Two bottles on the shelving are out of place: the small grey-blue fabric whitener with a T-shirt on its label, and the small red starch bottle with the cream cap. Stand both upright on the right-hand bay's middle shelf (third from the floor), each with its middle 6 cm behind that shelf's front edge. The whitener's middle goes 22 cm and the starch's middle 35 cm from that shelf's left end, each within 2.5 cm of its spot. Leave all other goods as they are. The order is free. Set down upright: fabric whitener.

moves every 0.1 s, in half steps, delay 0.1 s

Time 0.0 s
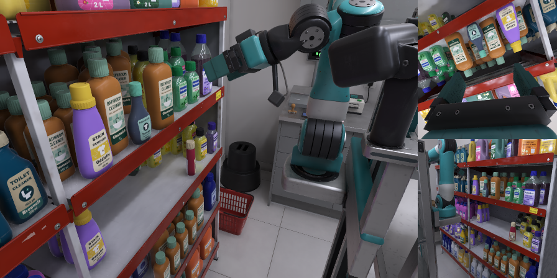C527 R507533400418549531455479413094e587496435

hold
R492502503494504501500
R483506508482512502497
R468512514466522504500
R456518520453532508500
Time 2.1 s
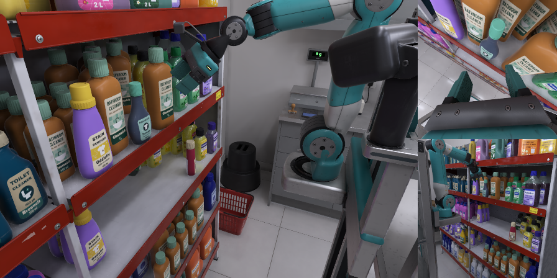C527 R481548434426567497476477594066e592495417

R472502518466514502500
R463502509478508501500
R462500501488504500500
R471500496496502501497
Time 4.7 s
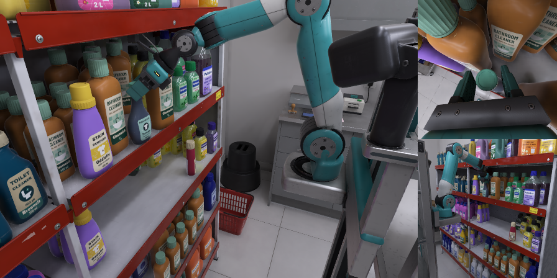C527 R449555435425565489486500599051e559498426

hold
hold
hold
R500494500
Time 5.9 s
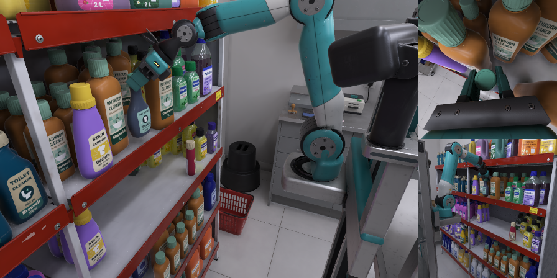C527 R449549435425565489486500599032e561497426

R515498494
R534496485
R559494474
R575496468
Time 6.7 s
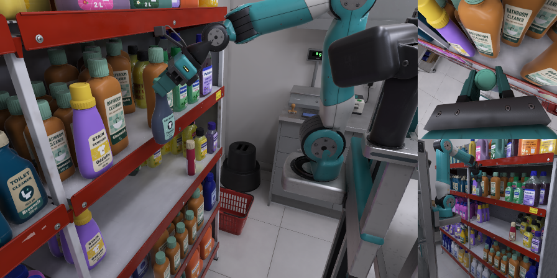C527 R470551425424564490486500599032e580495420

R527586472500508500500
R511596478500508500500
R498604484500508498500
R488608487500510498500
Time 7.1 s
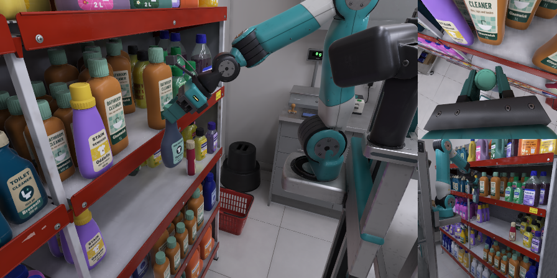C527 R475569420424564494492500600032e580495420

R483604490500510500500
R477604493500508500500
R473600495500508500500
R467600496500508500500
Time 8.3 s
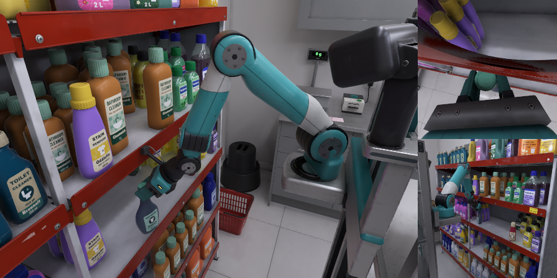C527 R449632419424565507509500600032e516524415

R437534508500502500500
R446522507
R464516503
R478516503
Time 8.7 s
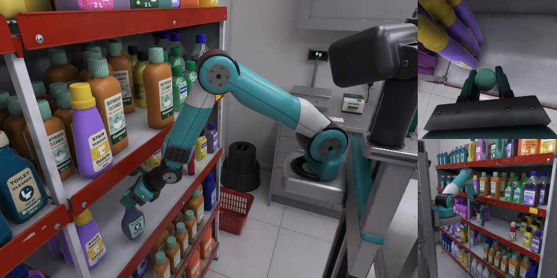C527 R437639420424565508510500599032e507535415

R490510501
hold
hold
hold
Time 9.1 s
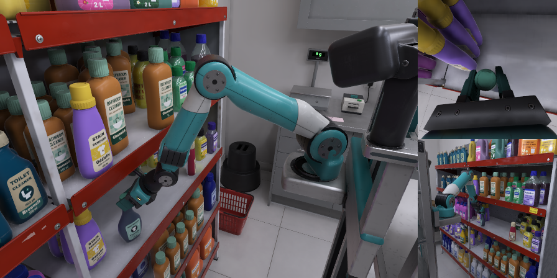C527 R435642420424565508510500599032e505538416

hold
hold
R500502500
R500506500
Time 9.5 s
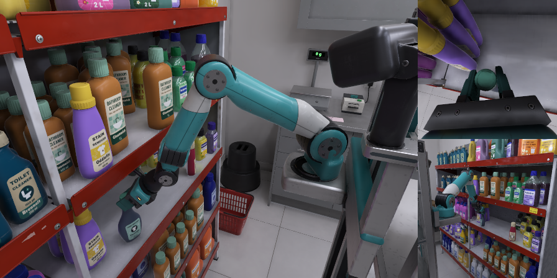C527 R435642420424565508510500599032e505538416

R500508500
R502506500
R500498500
R500498500
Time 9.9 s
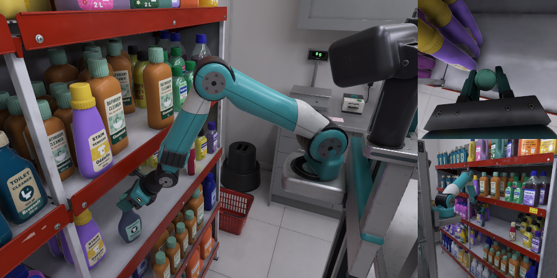C527 R435643420424565508510500599032e505539416

hold
hold
hold
hold
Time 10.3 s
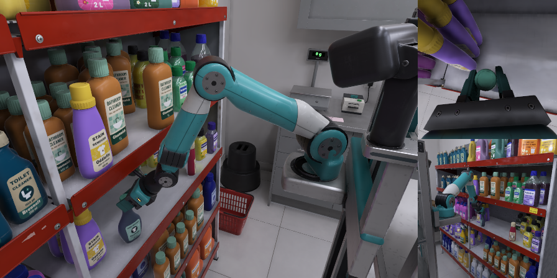C527 R435643420424565508510500599032e505539416

R500500500500500500526
hold
hold
R502500500
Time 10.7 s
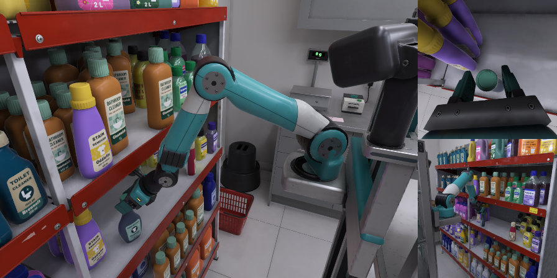C527 R434643420424565508510500599059e505539416

hold
hold
R520498497
R542496497
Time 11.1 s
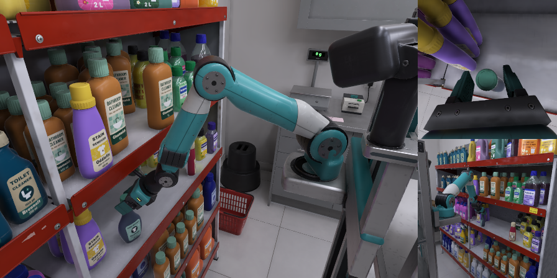C527 R435643420424565508510500599058e505539416

R564494496
R579496502
R592496522500502500500
R591496547500506498503
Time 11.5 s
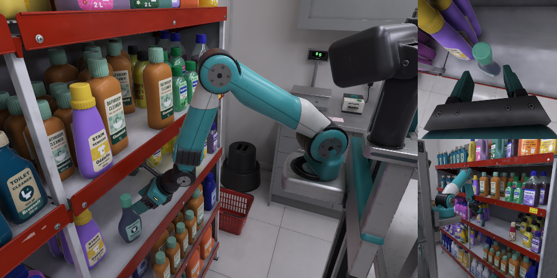C527 R449641420424565508510500599058e508535415

R587496565499508496500
R580498576499510496500
R573500583499512496500
R572500588499514496500
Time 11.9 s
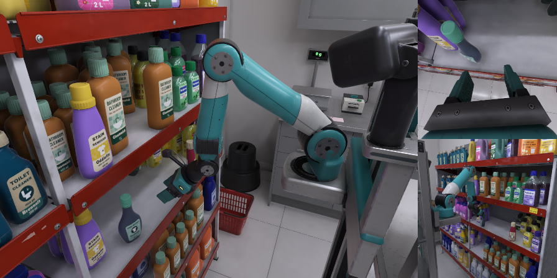C527 R468641435426567512516500599061e511530424

R566500588500514498500
R564500591500516498503
R562500593500518498500
R561500595500520500500
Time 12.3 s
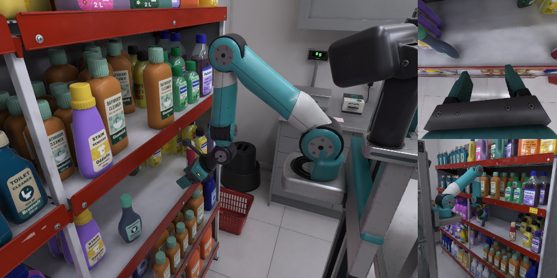C527 R482641454430568520527500596064e516529444

R559502597500520500500
R555502596500520500500
R553500600500520502500
R547500601502518504503
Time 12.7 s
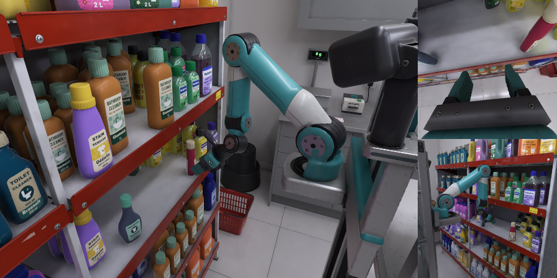C527 R494641475433568530542500591064e527530465

R544502603502516504500
R538502606503516506500
R523500598503514506500
R508500590505510505500
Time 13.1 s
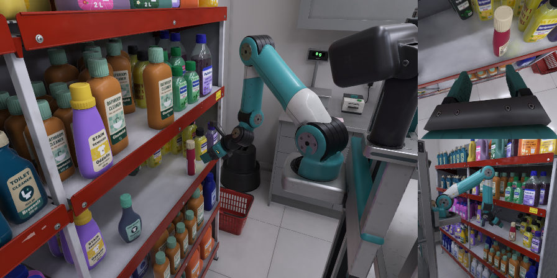C527 R503641496435565540552500585067e542533481

R488500566504506503500
R478500547
R477500525
R483500512
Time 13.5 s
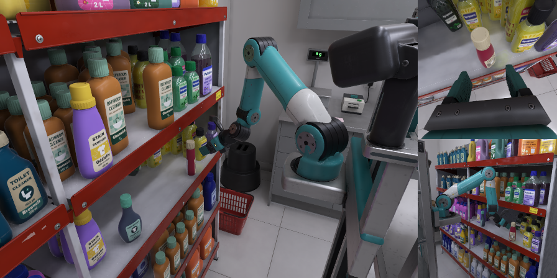C527 R500641509435563543555500583067e546535484

R489500505
R492498503
hold
hold
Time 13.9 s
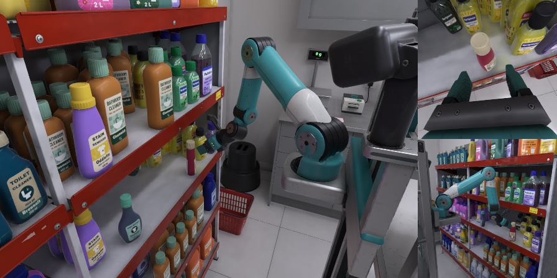C527 R498641511435563543555500583067e544535483

hold
R483504506500500502494
R464508515500500502489
R451510524
R447508529
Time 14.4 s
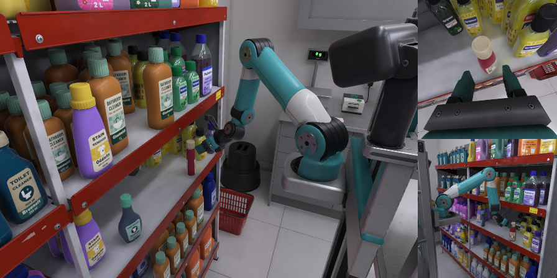C527 R493642513435562543555500583056e540537482

R451508528
R459506523
R470502520
R479502513
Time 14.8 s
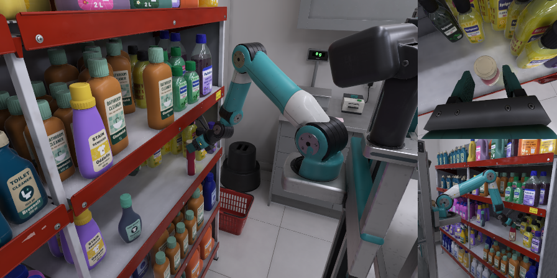C527 R484644518435562543555500583056e536539481

R491500507
hold
hold
R500500500500500500472
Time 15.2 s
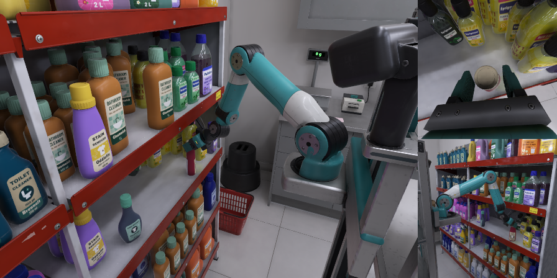C527 R481644520435562543555500583056e535540481

hold
hold
hold
R500498498
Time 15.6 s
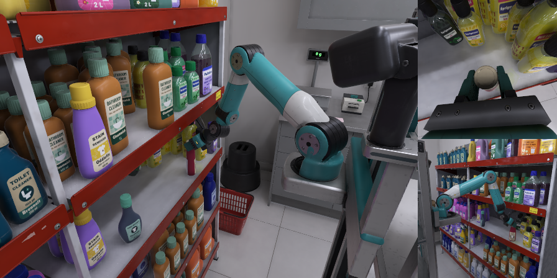C527 R481644520435562543555500583037e535540481

R500494498
R500488500
R500482500
R502484500
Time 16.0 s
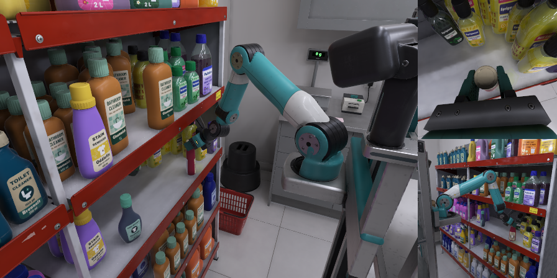C527 R481643520435562543555500583037e535539481

R502488498
hold
hold
hold
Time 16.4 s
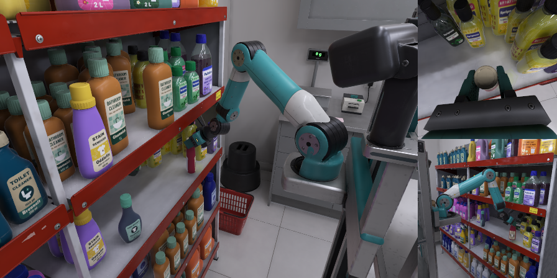C527 R481641520435562543555500583037e536537480

R492498487
R482496468500498500500
R471494445500496500500
R465494430500496500500
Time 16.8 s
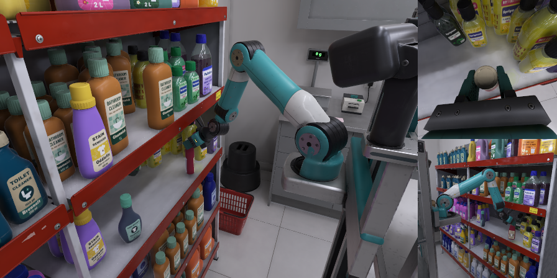C527 R480641517435562543555500584037e534537478

R457496417500494500500
R454496409500494500500
R454496405500494500500
R455496405500492500500
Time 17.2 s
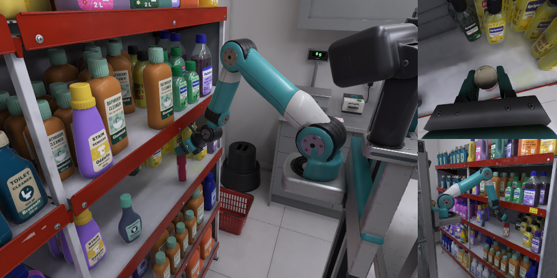C527 R470640498433563540551500586037e522534463

R453498403500492500500
R455498403500492500500
R457500405500494500500
R457502405500494500500
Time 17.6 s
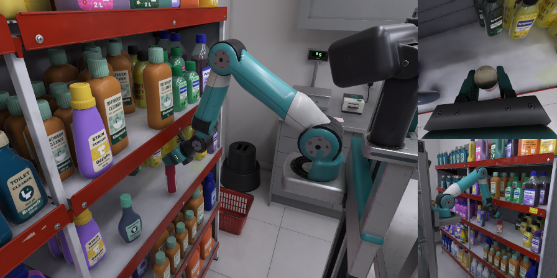C527 R461640480431563536547500588037e516533451

R458504407
R461504416500496502500
R466506426
R473508443
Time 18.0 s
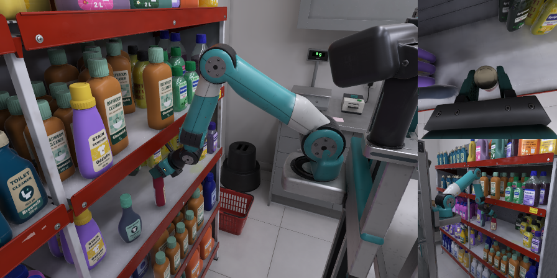C527 R453640460430562534544500590037e509535434

R480508458
R488510473
R495506489
hold
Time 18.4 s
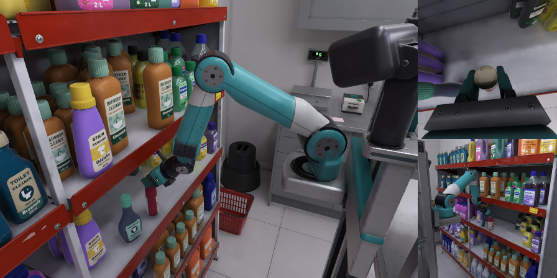C527 R448643451429562534543500590037e506538426

hold
hold
R502502500
R502506500
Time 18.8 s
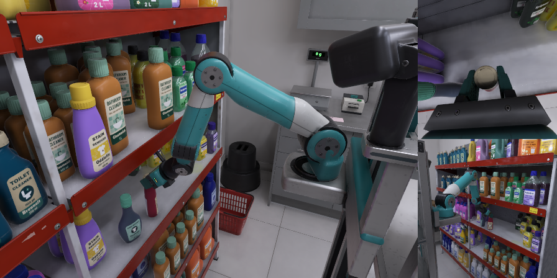C527 R448643451429562534543500590037e505538425

R500508498
R500508498
R500498500
hold
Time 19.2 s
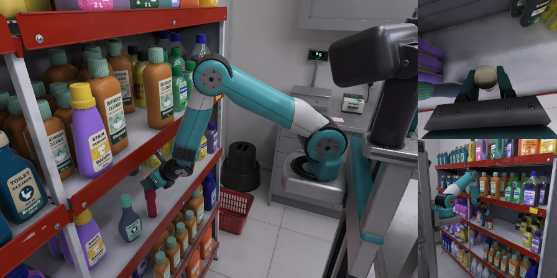C527 R448644450429562534543500590037e505539425

hold
hold
hold
hold
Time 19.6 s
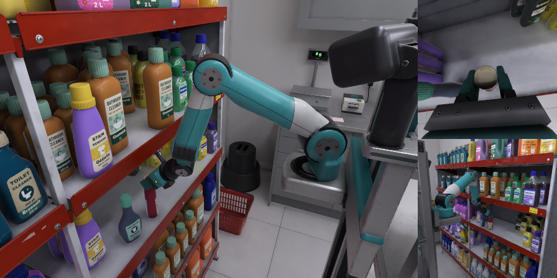C527 R448644451429562534543500590037e505539425

R500500500500500500527
hold
hold
hold
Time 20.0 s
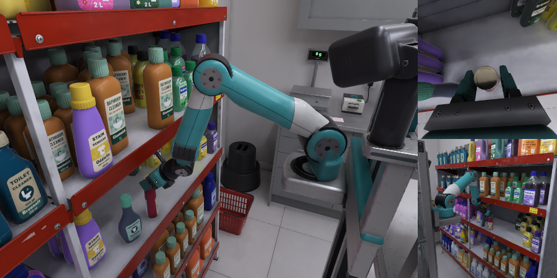C527 R448644451429562534543500590058e505539425

hold
hold
R515500492
R530498484
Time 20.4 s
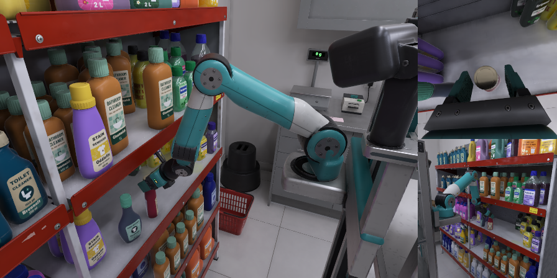C527 R448644451429562534543500590064e505539425

R549496476
R563494470
R574494464
R574494464
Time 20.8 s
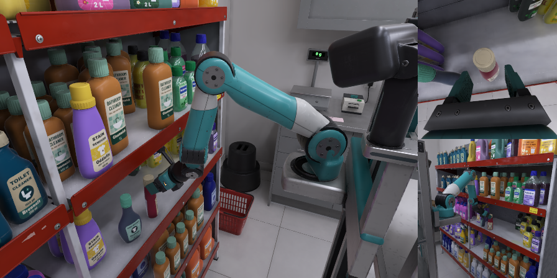C527 R457643446429562534543500590064e506537420

R565496469
R553496475
R540498481
R525498487502500500500
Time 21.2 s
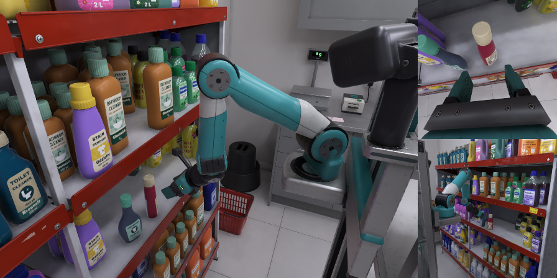C527 R472642439429562534543500590064e507537409

R511500495
hold
hold
R500500500
